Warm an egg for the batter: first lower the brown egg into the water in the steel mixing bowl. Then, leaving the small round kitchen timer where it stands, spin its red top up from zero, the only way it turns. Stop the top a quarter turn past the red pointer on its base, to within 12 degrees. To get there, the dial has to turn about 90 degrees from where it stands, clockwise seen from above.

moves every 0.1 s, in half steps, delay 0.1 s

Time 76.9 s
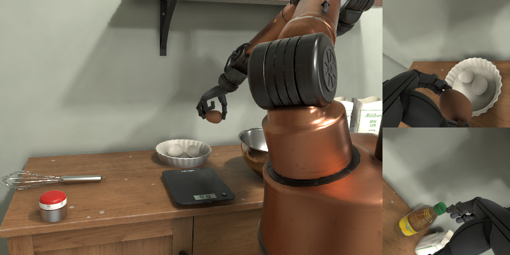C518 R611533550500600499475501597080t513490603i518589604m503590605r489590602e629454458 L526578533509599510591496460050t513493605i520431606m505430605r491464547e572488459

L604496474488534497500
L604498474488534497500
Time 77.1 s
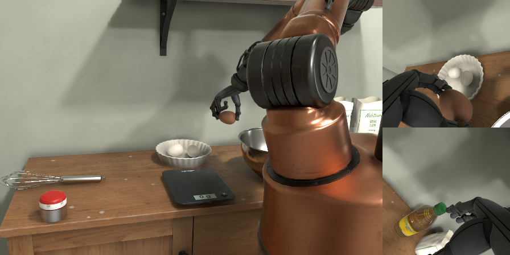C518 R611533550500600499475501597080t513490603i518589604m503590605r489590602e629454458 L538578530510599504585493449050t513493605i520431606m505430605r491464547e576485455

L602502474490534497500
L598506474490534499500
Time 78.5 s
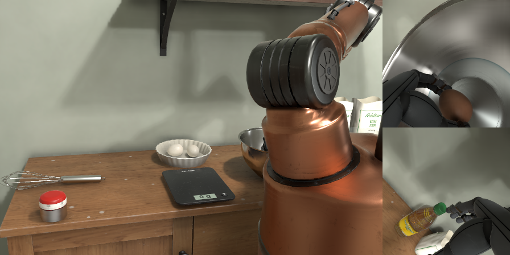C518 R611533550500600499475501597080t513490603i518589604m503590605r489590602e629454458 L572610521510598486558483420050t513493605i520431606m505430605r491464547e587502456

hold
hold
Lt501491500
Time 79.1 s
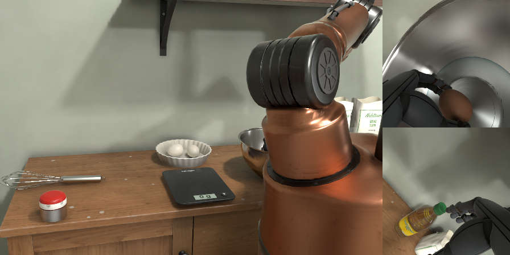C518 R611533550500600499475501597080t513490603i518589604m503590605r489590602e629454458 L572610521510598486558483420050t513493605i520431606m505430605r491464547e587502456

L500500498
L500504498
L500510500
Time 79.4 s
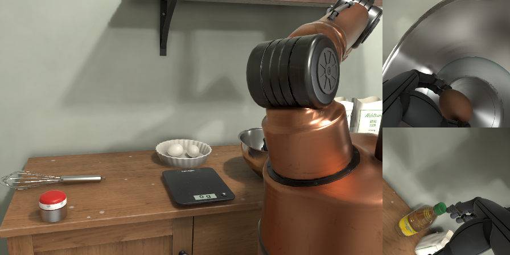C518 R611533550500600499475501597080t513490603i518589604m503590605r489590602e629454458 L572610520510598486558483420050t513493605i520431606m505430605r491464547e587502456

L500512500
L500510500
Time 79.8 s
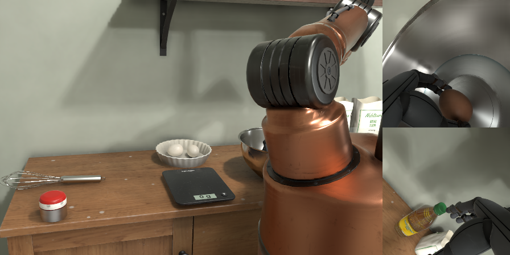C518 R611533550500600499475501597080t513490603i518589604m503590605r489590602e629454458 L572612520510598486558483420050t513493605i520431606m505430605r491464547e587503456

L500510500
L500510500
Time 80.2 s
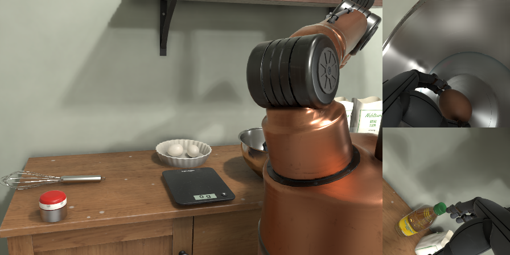C518 R611533550500600499475501597080t513490603i518589604m503590605r489590602e629454458 L572615521510598486558483420050t513493605i520431606m505430605r491464547e587506457

L500508500
L500508500
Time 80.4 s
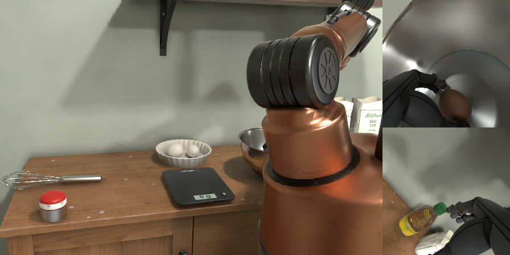C518 R611533550500600499475501597080t513490603i518589604m503590605r489590602e629454458 L573616520510598486558483420050t513493605i520431606m505430605r491464547e587507457

L498508500
L498506500
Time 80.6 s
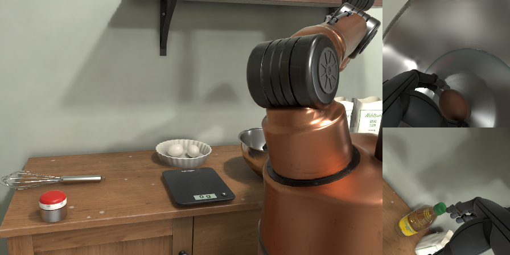C518 R611533550500600499475501597080t513490603i518589604m503590605r489590602e629454458 L572617520510598486558483420050t513493605i520431606m505430605r491464547e587508457

L500498498
L500498498
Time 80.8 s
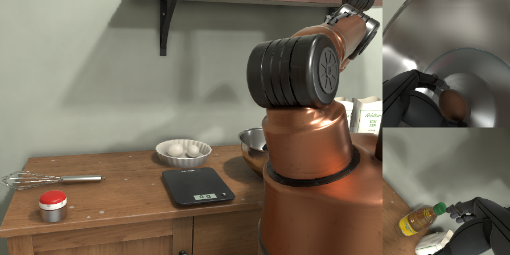C518 R611532550500600499475501597080t513490603i518589604m503590605r489590602e629454458 L572617521510598486558483420049t513493605i520431606m505431605r491464547e587508457

hold
hold
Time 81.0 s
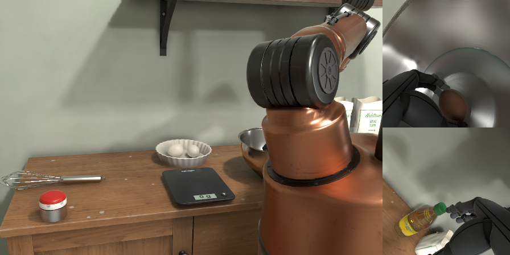C518 R611533550500600499475501597080t513490603i518589604m503590605r489590602e629454458 L572617520510598486558483420050t513493605i520431606m505431605r491464547e587508457

hold
hold
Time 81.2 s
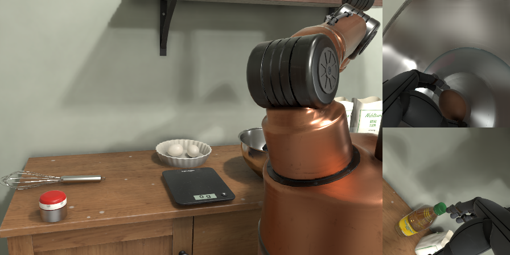C518 R611533550500600499475501597080t513490603i518589604m503590605r489590602e629454458 L572617520510598486558483420050t513493605i520431606m505431605r491464547e587508457

Lt500491499
Lt500495500i500501500m500501500r500500501
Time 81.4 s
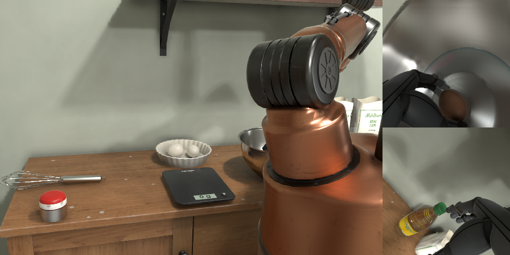C518 R611533550500600499475501597080t513490603i518589604m503590605r489590602e629454458 L572617520510598486558483420050t513493605i520431606m505431605r491464547e587508457

Lt499502500i500495500m500495500r500502505
Lt499507500i500491500m500491500r500501506
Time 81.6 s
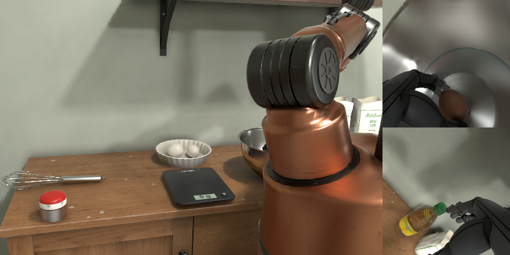C518 R611533550500600499475501597080t513490603i518589604m503590605r489590602e629454458 L572617520510598486558483420050t513493605i520430606m505430605r491464548e587508457

Li500491499m501492500
Lr500501504
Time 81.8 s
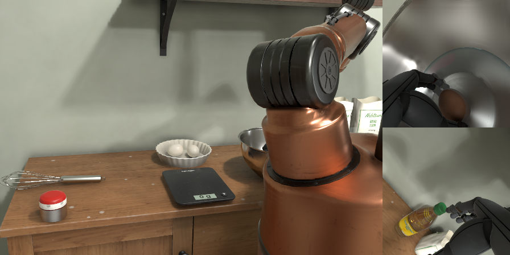C518 R611533550500600499475501597080t513490603i518589604m503590605r489590602e629454458 L572617520510598486558483420060t513497605i520425606m505424605r491465552e587508457

Li500498500m500498500r500501503
hold
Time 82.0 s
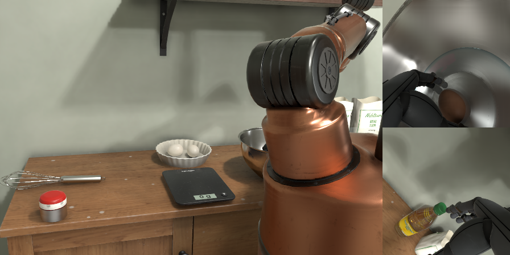C518 R611533550500600499475501597080t513490603i518589604m503590605r489590602e629454458 L572617520510598486558483420065t512499605i520421605m506422605r491466554e587508457

hold
hold
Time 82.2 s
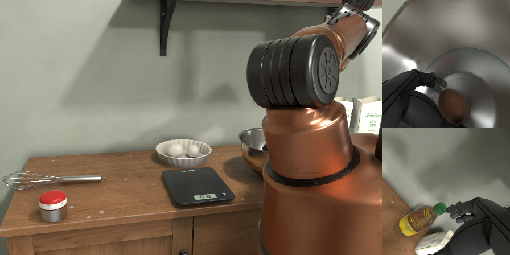C518 R611533550500600499475501597080t513490603i518589604m503590605r489590602e629454458 L572617520510598486558483420066t512500605i520421605m505421605r491466555e587508457

L500480500
L500460498t500506500i500495500m500494500
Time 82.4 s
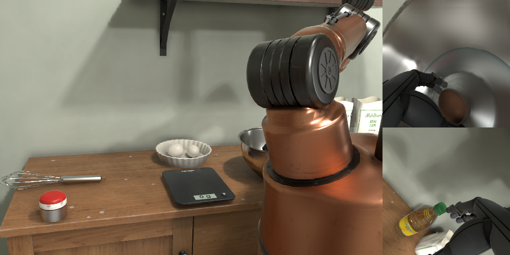C518 R611533550500600499475501597080t513490603i518589604m503590605r489590602e629454458 L572617520510598486558483420066t512500605i520421606m505421605r491466556e587506457

L498442498
L496432496500498500500
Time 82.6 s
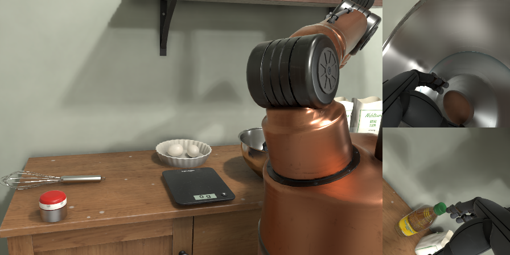C518 R611533550500600499475501597080t513490603i518589604m503590605r489590602e629454458 L572612520510598486558483420073t512503605i520418606m505418605r491466556e587501456

L494418497500496500500
L489406493500494502500
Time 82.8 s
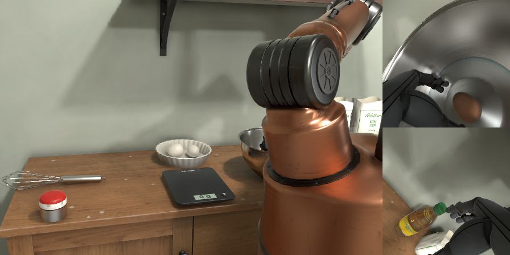C518 R611533550500600499475501597080t513490603i518589604m503590605r489590602e629454458 L572604520510598486558483421077t512506605i520416605m505416605r491466556e586495453

L477402489500492502500
L461406480500490502500
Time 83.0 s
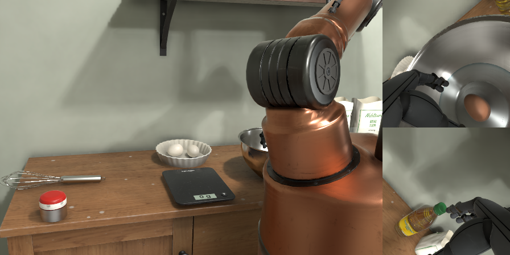C518 R611533550500600499475501597080t513490603i518589604m503590605r489590602e629454458 L570593519510599487560483422078t512506605i520416605m505415605r491466556e586487450

L440428471500486502500
L421452463500482504500
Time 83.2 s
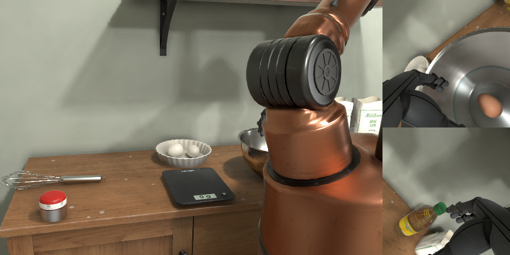C518 R611533550500600499475501597080t513490603i518589604m503590605r489590602e629454458 L565584517510599488564484425078t512506605i520416605m505415605r491466556e583480446

L407476459500480504500
L402492455502482504500
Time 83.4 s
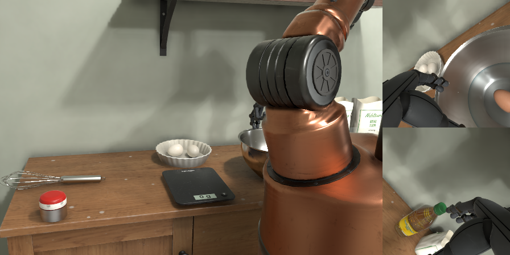C518 R611533550500600499475501597080t513490603i518589604m503590605r489590602e629454458 L559580514510599488568485428078t512506605i520416605m505415605r491466556e582477445

L402500455502482504500
L402500455500482502500
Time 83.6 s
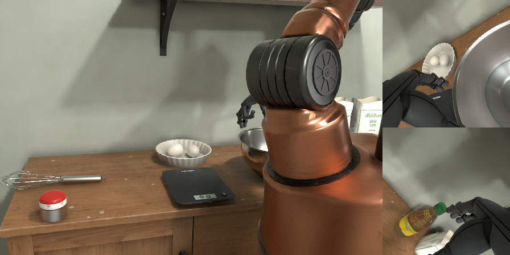C518 R611533550500600499475501597080t513490603i518589604m503590605r489590602e629454458 L546579508509599490574487434078t512506605i520416605m505415605r491466556e578474445

L400500455500482502500
L400500453500484504500
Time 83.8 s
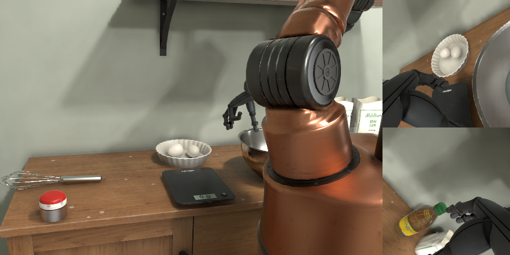C518 R611533550500600499475501597080t513490603i518589604m503590605r489590602e629454458 L535579503509599491578487439078t512506605i520416605m505415605r491466556e573472447

L402500453500484504500
L402500455502482504500
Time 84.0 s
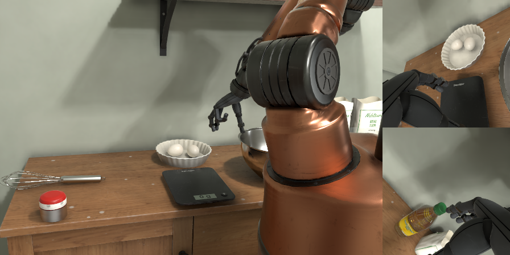C518 R611533550500600499475501597080t513490603i518589604m503590605r489590602e629454458 L524579498508599492582488444078t512506605i520416605m505415605r491466556e568470448

L402498455502482504500
L402498455500484504500
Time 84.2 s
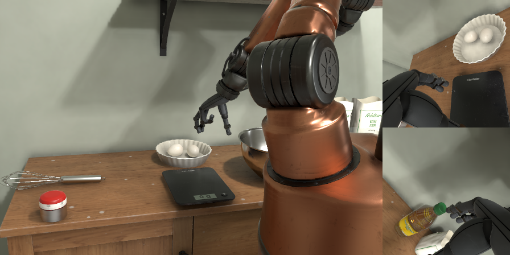C518 R611533550500600499475501597080t513490603i518589604m503590605r489590602e629454458 L513579494508599493586490450078t512506605i520416605m505415605r491466556e562469450

L402500455500484504500
L402500453502482504500
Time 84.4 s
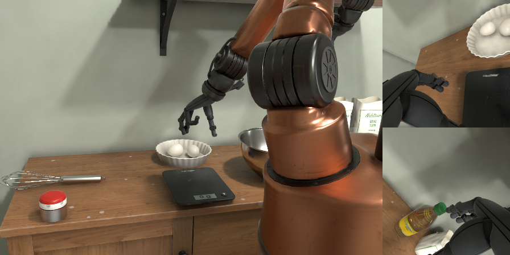C518 R611533550500600499475501597080t513490603i518589604m503590605r489590602e629454458 L503579489507600494589491455078t512506605i520416605m505415605r491466556e556469452

L402500453502482502500
L400498455500484502500
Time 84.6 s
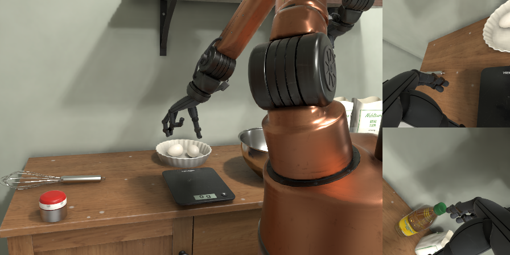C518 R611533550500600499475501597080t513490603i518589604m503590605r489590602e629454458 L492579484506600495592492461078t512506605i520416605m505415605r491466556e548468453

L400500455500484504500
L402500455500482504500
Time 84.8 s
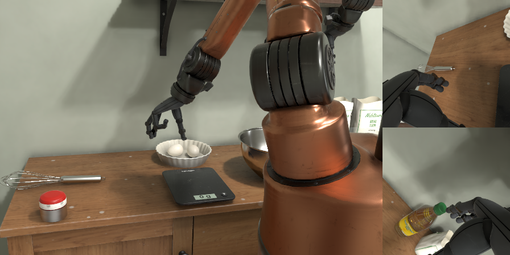C518 R611533550500600499475501597080t513490603i518589604m503590605r489590602e629454458 L481579479506600496594493466078t512506605i520416605m505415605r491466556e540468453

L402500455502480504500
L402502453502478504500
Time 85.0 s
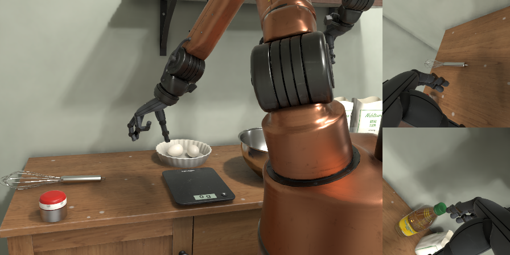C518 R611533550500600499475501597080t513490603i518589604m503590605r489590602e629454458 L471579474505600496596494473078t512506605i520416605m505415605r491466556e532469453

L402508453502478504500
L404512455502476504500
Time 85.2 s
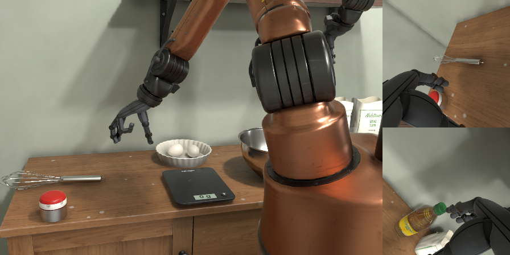C518 R611533550500600499475501597080t513490603i518589604m503590605r489590602e629454458 L463579471504600498598496479078t512506605i520416605m505415605r491466556e528469453

L404518455500480504500
L404522455500488504500
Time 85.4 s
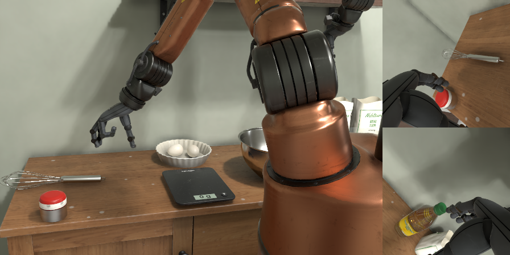C518 R611533550500600499475501597080t513490603i518589604m503590605r489590602e629454458 L450581465503600499599497490078t512506605i520416605m505415605r491466556e516473453

L406528457500492504500
L409532458500490502500
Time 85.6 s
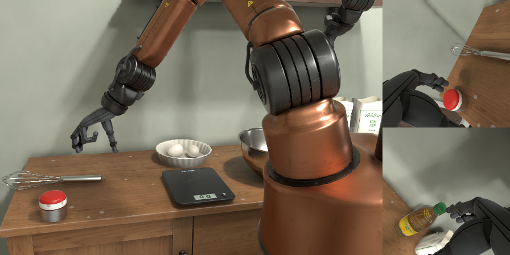C518 R611533550500600499475501597080t513490603i518589604m503590605r489590602e629454458 L439584460502600499600498493078t512506605i520416605m505415605r491466556e507477451

L415536462502490502500
L423536465502490502500
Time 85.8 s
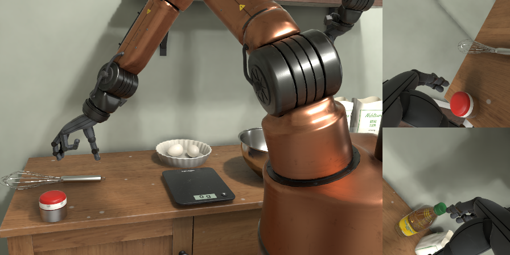C518 R611532550500600499475501597080t513490603i518589604m503590605r489590602e629454458 L429588456501600499600499497078t512506605i520416605m505415605r491466556e498481449

L440532471500492502500
L457524479500494502500
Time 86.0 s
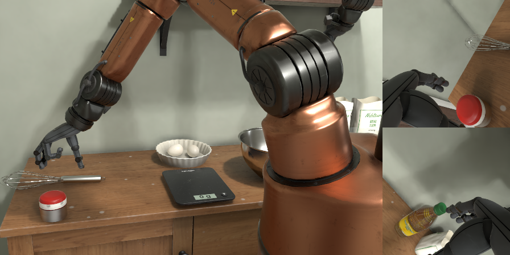C518 R611533550500600499475501597080t513490603i518589604m503590605r489590602e629454458 L421592452501600500600499501078t512506605i520416605m505415605r491466556e493486448

L479512490
L494502497
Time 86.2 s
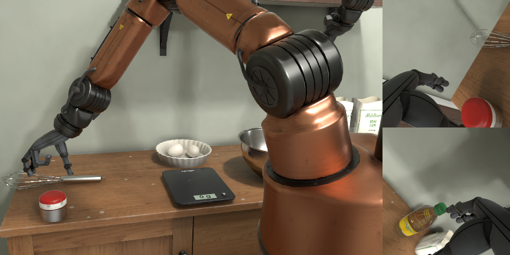C518 R611532550500600499475501597080t513490603i518589604m503590605r489590602e629454458 L418594450500600500600500502078t512506605i520416605m505415605r491466556e490488447

L500500500
hold
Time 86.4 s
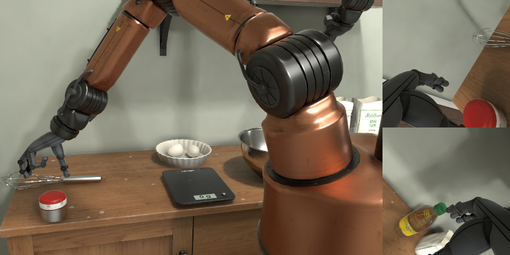C518 R611532550500600499475501597080t513490603i518589604m503590605r489590602e629454458 L417594450500600500600500502078t512506605i520416605m505415605r491466556e490488447

L500502500
L504516500
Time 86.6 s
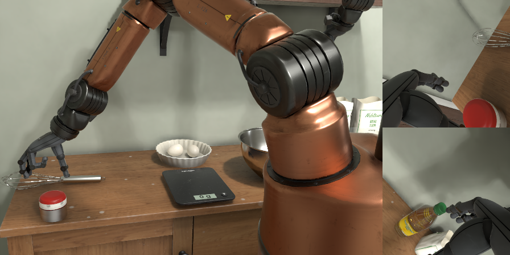C518 R611533550500600499475501597080t513490603i518589604m503590605r489590602e629454458 L417595450500600500600500502078t512506605i520416605m505415605r491466556e490488447

L506534501
L506544501
